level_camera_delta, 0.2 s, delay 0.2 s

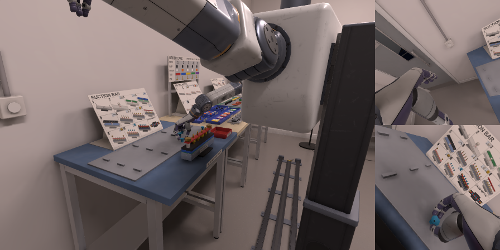R -25 373 1035, -2 100 1, -98 -2 21, 20, tips 15 29 124, 24 64 125, 6 64 125, -9 40 63, -21 39 57. L -185 -121 509, 0 100 0, 98 0 -20, 96, tips 15 12 123, 21 -106 124, 4 -106 125, -13 -107 122, -28 -104 102. Base. Camera 1257, 0 28 96, 100 -1 0

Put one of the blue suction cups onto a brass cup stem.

R500497500500500500485t500503499i500499500m500497499r499501497l500501499 B500500500
